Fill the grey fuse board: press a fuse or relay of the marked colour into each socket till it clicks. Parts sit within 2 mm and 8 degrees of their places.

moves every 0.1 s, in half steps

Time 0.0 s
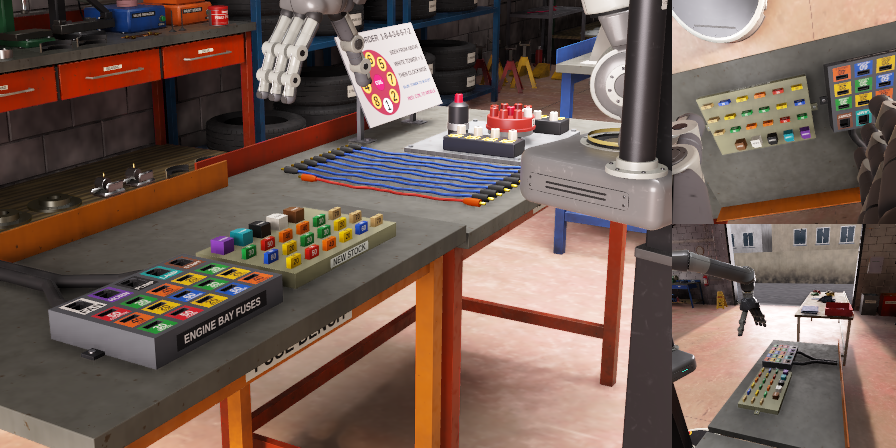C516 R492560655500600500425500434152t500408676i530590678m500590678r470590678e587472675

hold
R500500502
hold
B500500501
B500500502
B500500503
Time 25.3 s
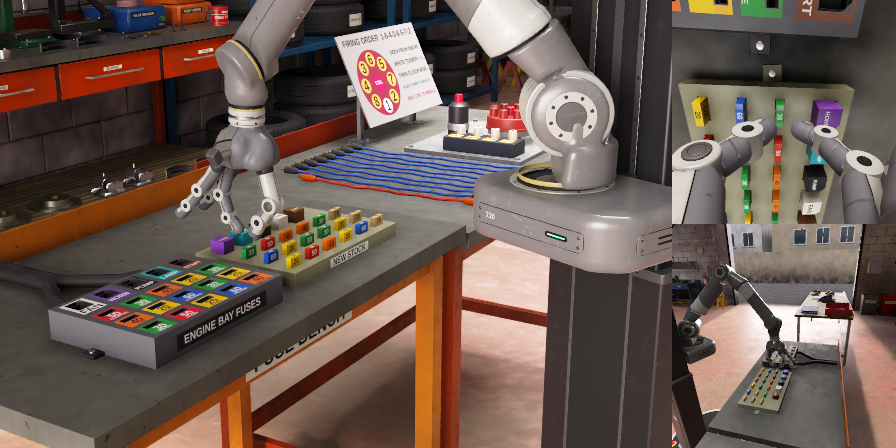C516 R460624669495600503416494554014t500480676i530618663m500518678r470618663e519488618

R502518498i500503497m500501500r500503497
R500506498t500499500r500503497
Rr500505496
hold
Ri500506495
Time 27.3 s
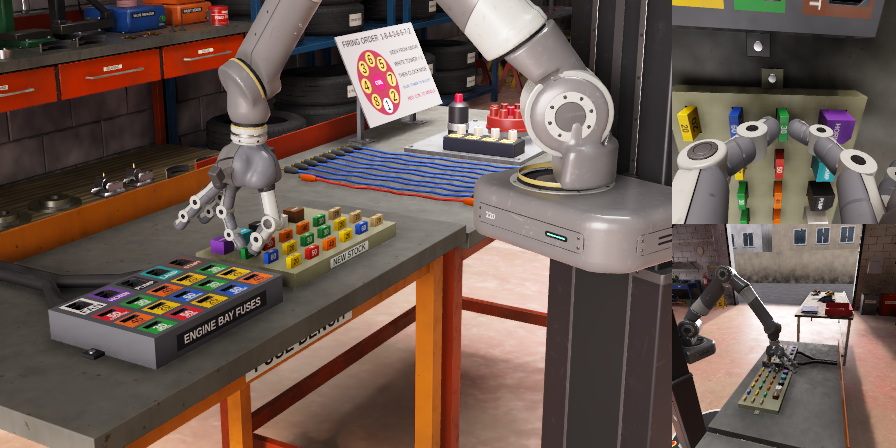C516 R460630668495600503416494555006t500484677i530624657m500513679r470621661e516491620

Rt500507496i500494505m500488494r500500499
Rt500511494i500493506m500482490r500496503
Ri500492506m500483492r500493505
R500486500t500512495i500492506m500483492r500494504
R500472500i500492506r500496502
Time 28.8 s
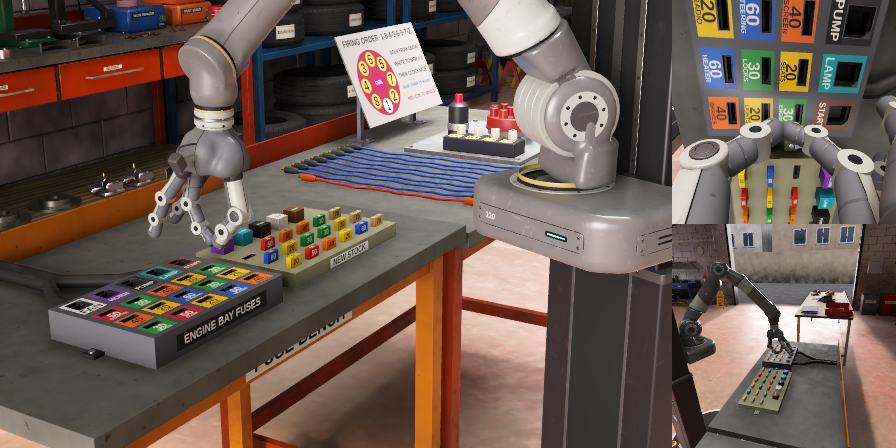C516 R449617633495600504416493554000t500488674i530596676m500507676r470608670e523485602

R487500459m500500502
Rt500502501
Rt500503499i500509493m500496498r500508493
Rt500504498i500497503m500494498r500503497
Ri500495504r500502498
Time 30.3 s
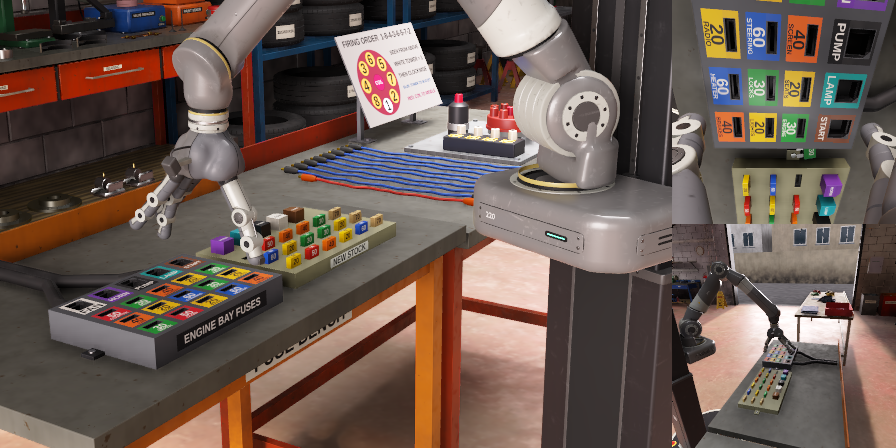C516 R448617631494600503416493554152t500409676i530622659m500589678r470623659e523486600

R499500506500498498500t500510499m500488500
R500500512t500511500m500488500
R499502518t500509499m500490499
R500502524500498498500t500508500m500489500
R499502531t500507500m500489500
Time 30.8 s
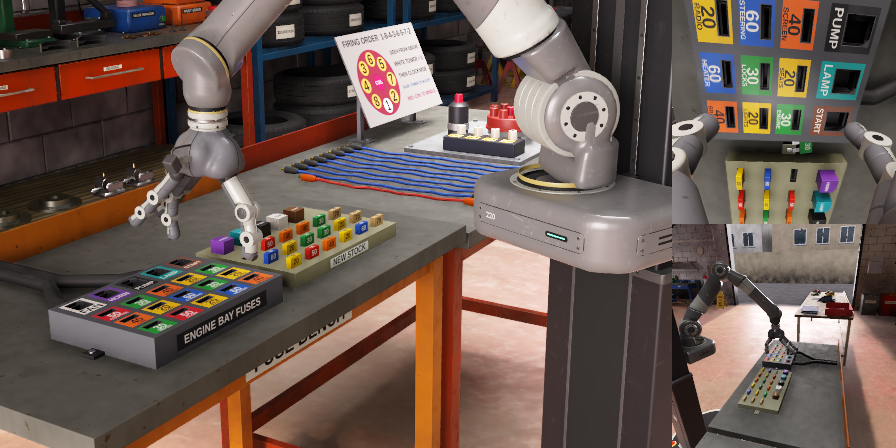C516 R448617636496600503415495552124t500424676i530624657m500571678r470623659e521486602

R497504535498498498500t500507500m500488500
R499504535t500507500m500488500
R499502535500498500500t500507499m500488500
R499500535500496500500t500508499m500488500
R499502535t500508499m500488500
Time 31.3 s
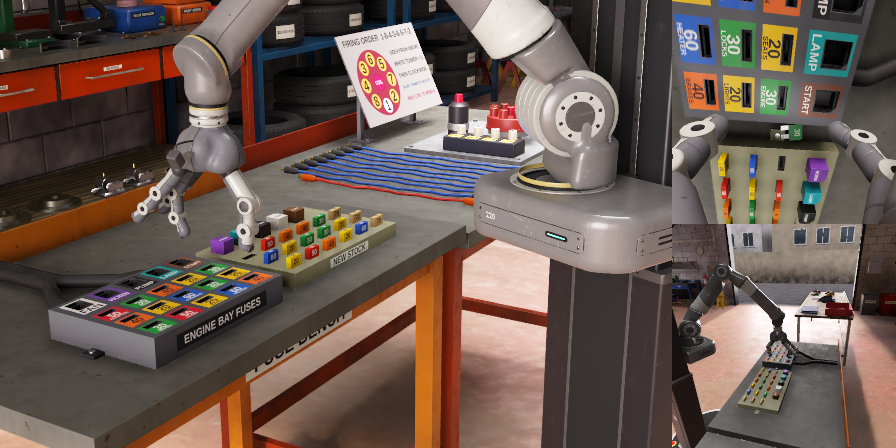C516 R448618646497600502414496550096t500434676i530624657m500553678r470623659e519488607

R500504536500498498500t500509500m500488495
R499504535t500509500m500488489
R497502535500498498500t500510500m500487483
R499502535t500510500m500491486
R499504535498498498500t500510500m500496493
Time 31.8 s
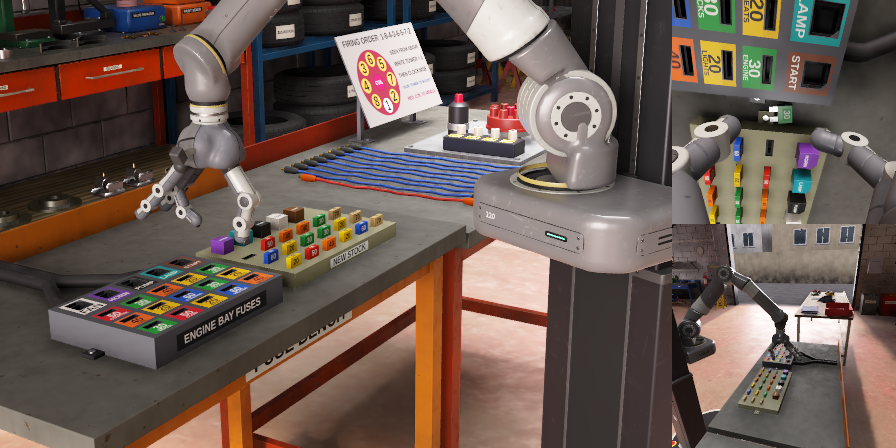C516 R447619655499600501413498549065t500446676i530624657m500534661r470623659e516491612

R499510533t500512493m500498497
R498516529500498500500t500512488
R499520520500498500500t500512484
R500522512500498498500t500511490m500496499
R499520506t500514499i500497502m500484494r500499501
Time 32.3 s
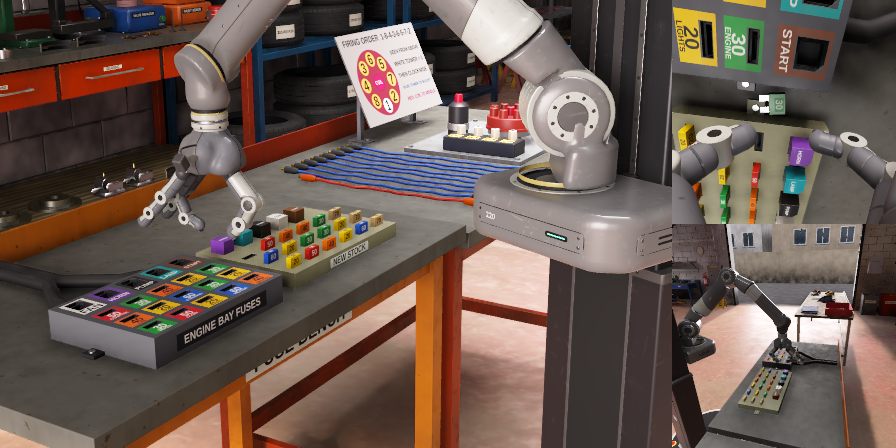C516 R447624661500600500412500547044t500464661i530624657m500532659r470623659e512494617

R500514502t500499499i500500499m500501500r500502498
R500508500t500498497
Rt500496496i500505496
R500500500t500498498i500505496r500503497
Rt500499499
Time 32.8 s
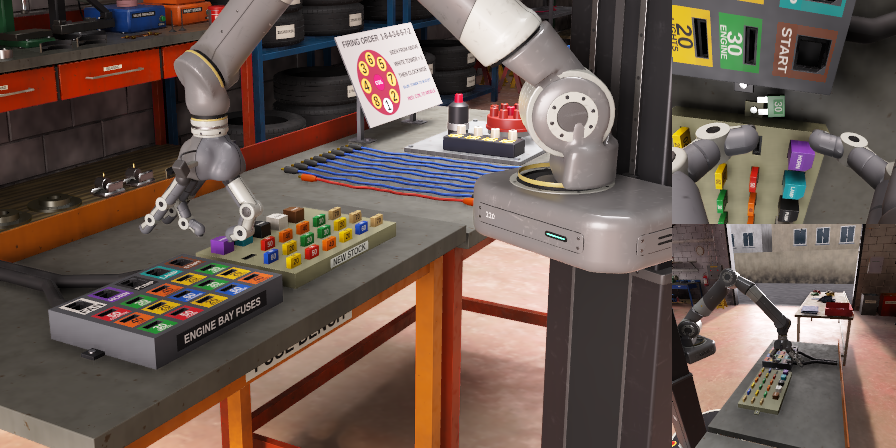C516 R447626662500600500412500547045t500465658i530622659m500533660r470622659e511496617

Ri500504497
R500508500r500504496
R498522500
R498538498
R498552498500502500500
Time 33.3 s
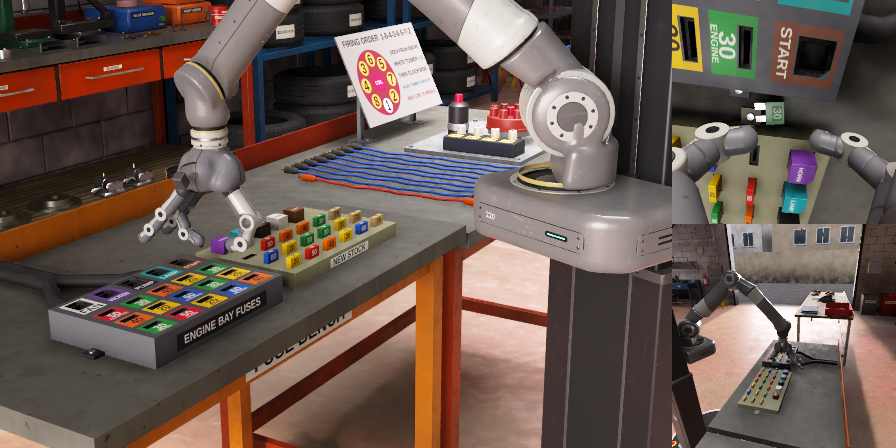C516 R447632661500600500412500547046t500464658i530624658m500533660r470622659e508498618

R498554498
R498546498
R498532500
R498518500500502502500
R498508500
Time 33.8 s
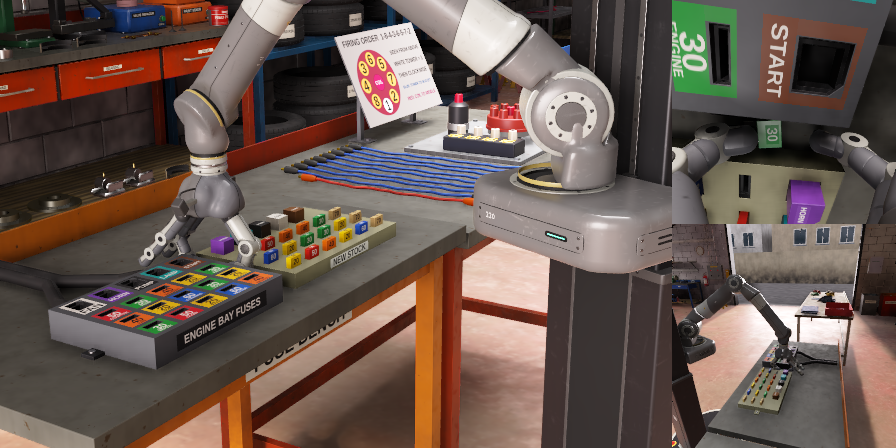C516 R446642661500600500413500549045t500464657i530624658m500533660r470622659e504504619

R494502503500500500500
R489502506
R485502508
R483500509
R482500511
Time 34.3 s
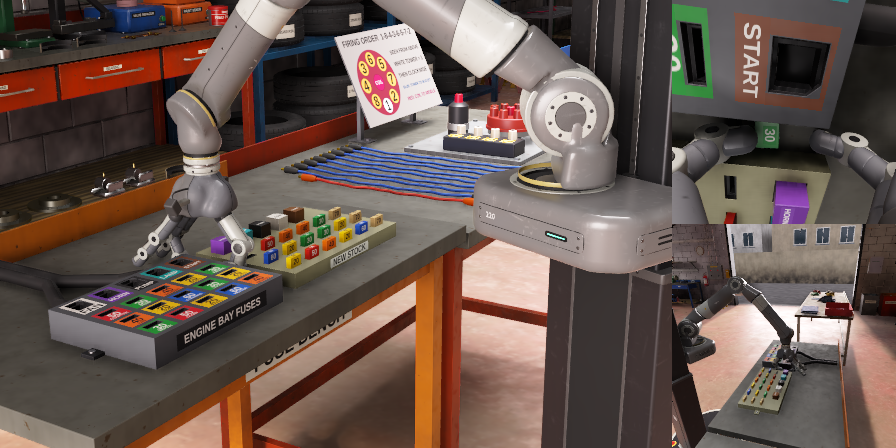C516 R442642663500600500413500548046t500464658i530624658m500533660r470622659e502506620

R480500511
R481500509
R485498508
R489500506
R494500503
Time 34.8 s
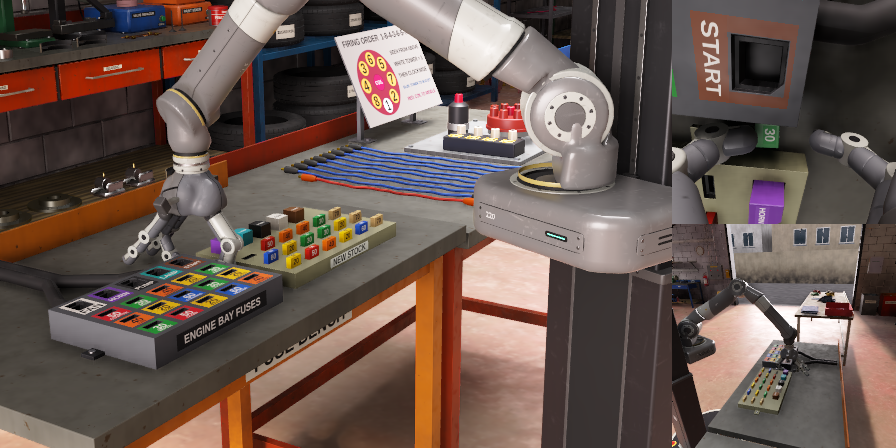C516 R438642665500600500413500549046t500464658i530624658m500533660r470622659e500509621

R502498498
R509496494
R518498489
R518498489
R511498494
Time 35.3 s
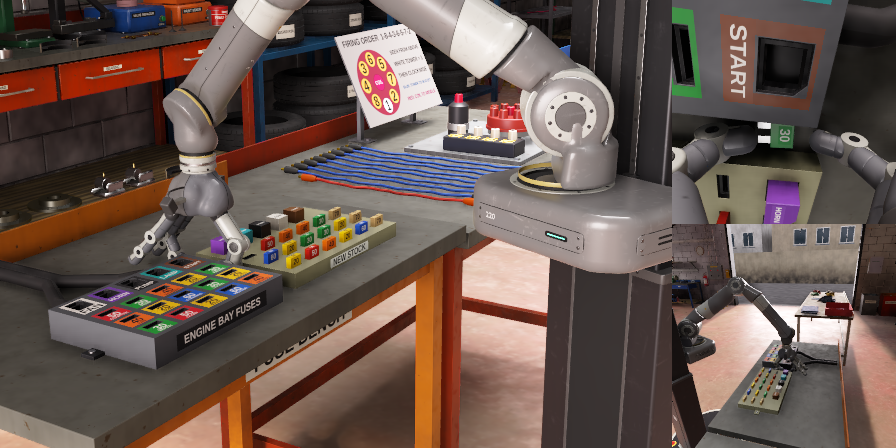C516 R441641663500600500413500548046t500464658i530624658m500533660r470622659e501507620

hold
R502500500
hold
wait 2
R502506500
R506512501
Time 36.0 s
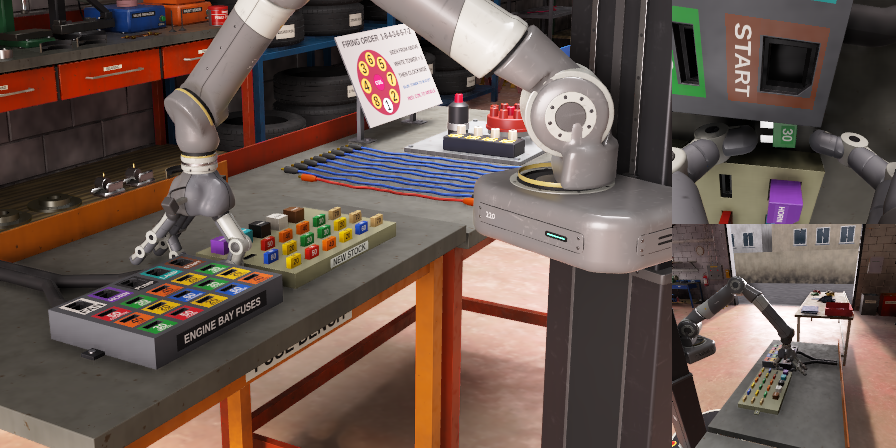C516 R442642663500600500413500549046t500464658i530624658m500533660r470622659e502506620

R506512501
hold
hold
Rt500507501m500496501r500503498
hold
Rm500495500
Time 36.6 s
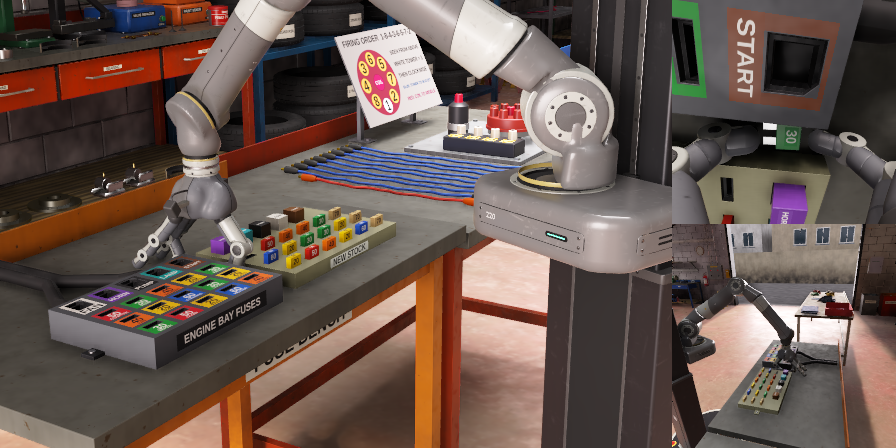C516 R443643663501600500413501549040t500467658i530624658m500531660r470623658e501507621

Rt500505500m500495500
Rt500504500m500495500
R500506502m500495500
Rt500503500m500495500
Rt500503500m500495500
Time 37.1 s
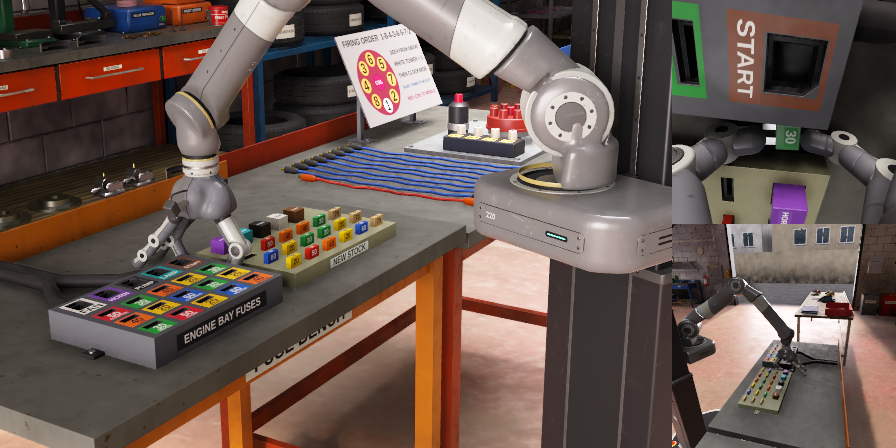C516 R443643663501600500413501549029t500472658i530624658m500524660r470625657e501507621

Rt500504500m500495500
Rt500499499m500499499
Rt500501499i500499501m500497498r500496503
Rt500502498i500494505m500495497r500493506
R500500500i500490508r500493506
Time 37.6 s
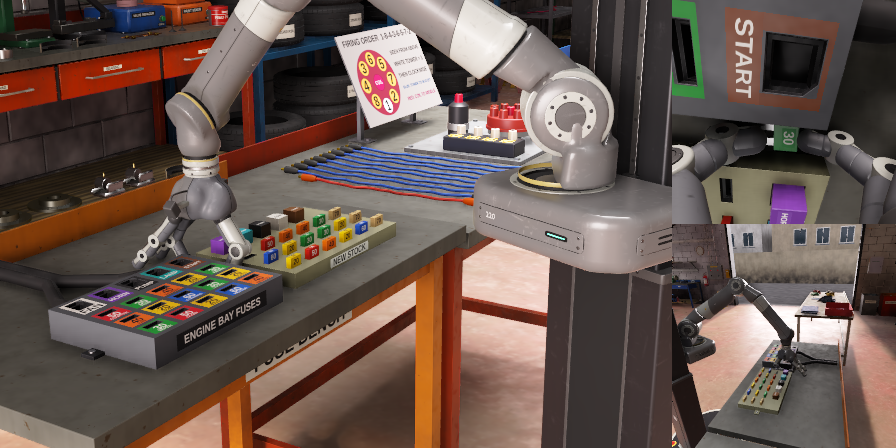C516 R443643663501600500413501549026t500472658i530623659m500522659r470622659e501507621

R500494500t500504499m500494498r500492506
R500484500i500492506r500492506
R502474500t500503499i500492506m500496499r500492506
R500478500t500502499i500494504m500498500r500492505
R500490500i500498501r500494504
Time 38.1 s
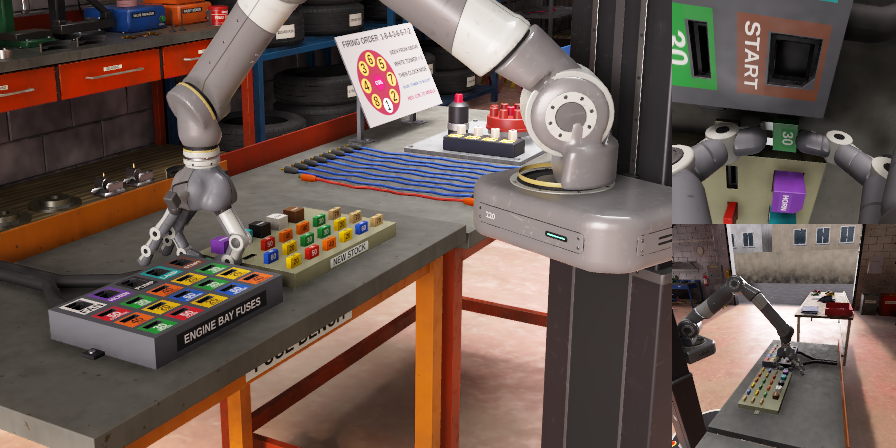C516 R443639663500600500413500549025t500472658i530610668m500521659r470610668e503504620

Ri500501499r500497501
Ri500501499r500501499
hold
R500498500
R500494500
R500490500r500502499
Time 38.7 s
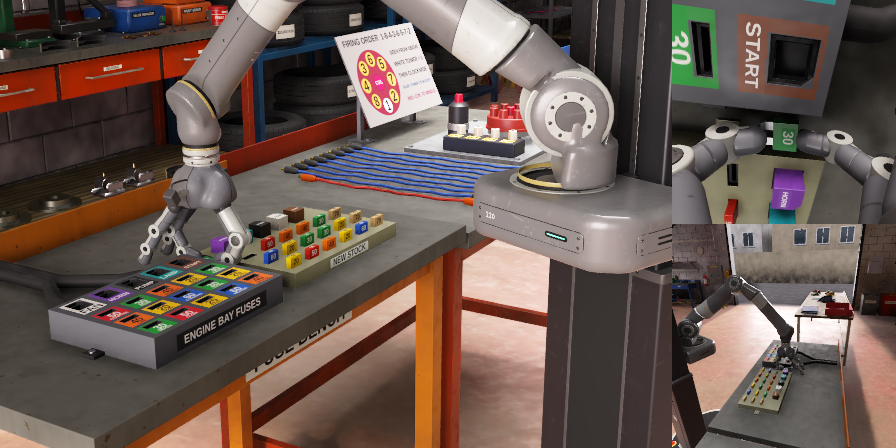C516 R443638663500600500413500549025t500472658i530610668m500521659r470608669e504504620

R500488500
R500484500
R500478500
R500476500
R500474500
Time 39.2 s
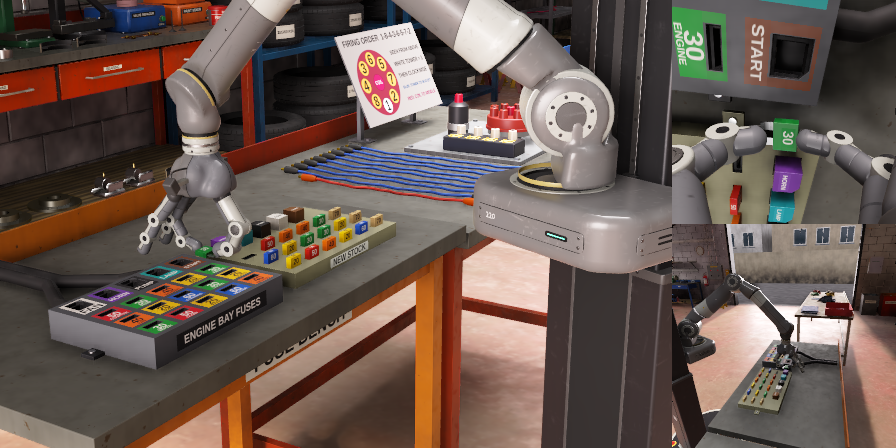C516 R443633664500600500413500549025t500472658i530610668m500521659r470610668e506501619

R500474500
R500476498
R498476498500508500500
R498476498500524500500
R495476497500534500500
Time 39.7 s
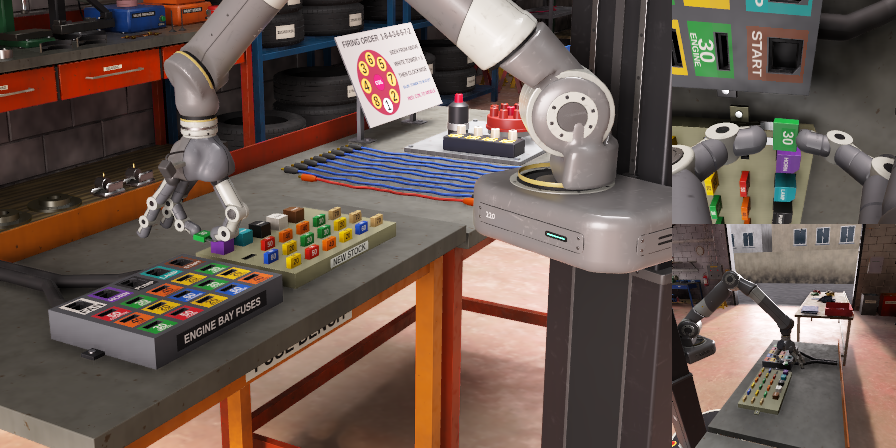C516 R442626663500600500417500556025t500472658i530610668m500521659r470610668e508498617

R491480493500536500500
R488484490500536500500t500503499i500498501m500496499r500497502
R484490486500536500500i500496503r500495503
R481494485500536500500t500504498i500494504m500495498r500493504
R479500485500536500500i500493504r500492505
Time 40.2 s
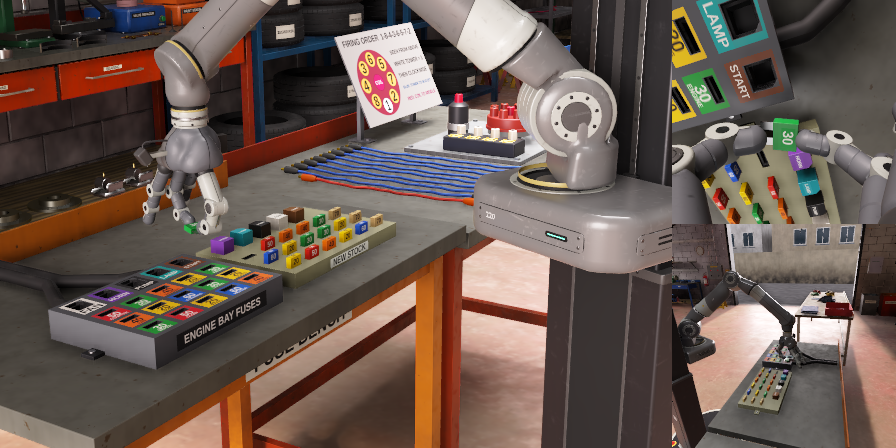C516 R438622660500600500442500581025t500472658i530607670m500521659r470606670e506500612

R482506487500536500500i500495503r500492504
R484510488500536500500t500505498i500496502m500494498r500492504
R488516490500536500500i500495502r500494503
R491520491500536500500
R495522495500526500500i500496502r500497501
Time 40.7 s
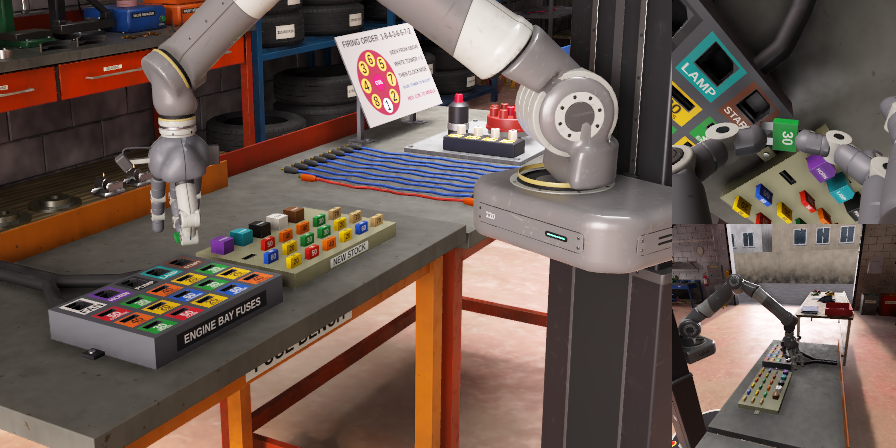C516 R434625657500600500474500597025t500472658i530598675m500520659r470596675e502505607

R498522498500512502500i500496502
R500522500t500504498i500498501m500495499r500499500
R500516500t500503499i500503499m500497500r500505498
R500510498i500508496r500510496
Ri500510494r500511495
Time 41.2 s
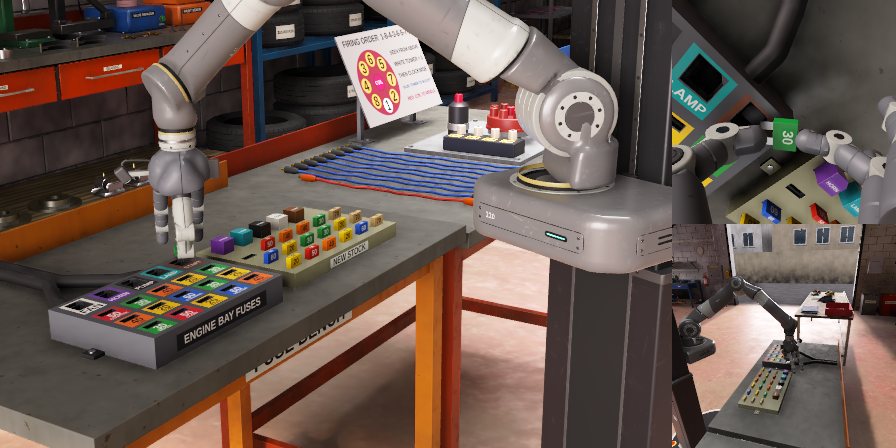C516 R434630657500600500479500598025t500472658i530599675m500521660r470599674e500507607

R500502500i500509495m500497499r500509495
Ri500507496r500506496
hold
hold
Ri500502499r500502499
Rt500501499i500505496m500500499r500505497
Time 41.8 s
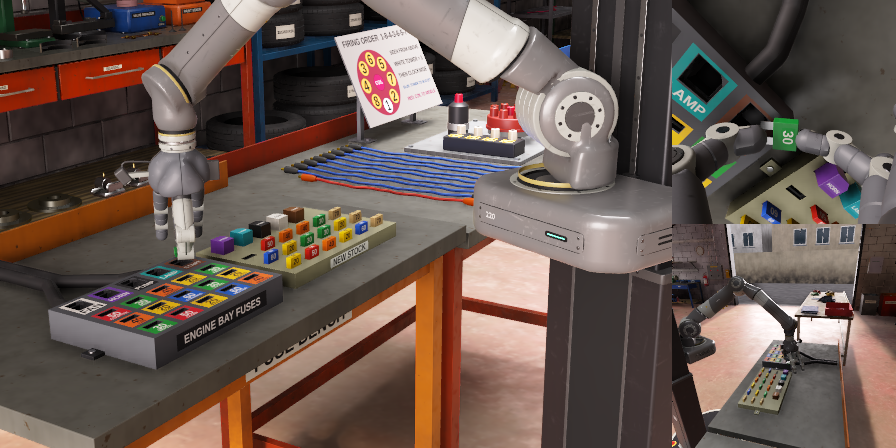C516 R434631657500600500479500598025t500472659i530609669m500521660r470609669e500507607

Rt500496500i500511492m500507500r500511492
Rt500494499i500514489m500510500r500514490
Rt500493499i500512491m500511500r500512491
Rm500507500
Rt500498500m500503500
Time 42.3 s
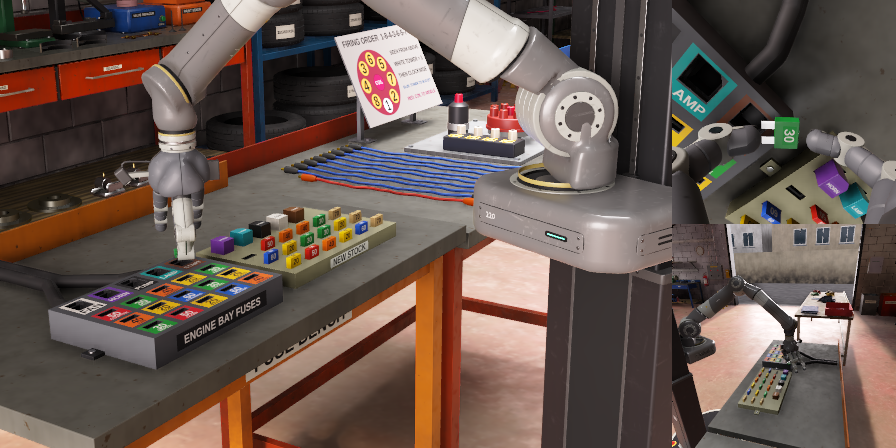C516 R434631657500600500479500598042t500466658i530624657m500532660r470625657e500507607

hold
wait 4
R500498500
R500488500
R500474500
R502458500
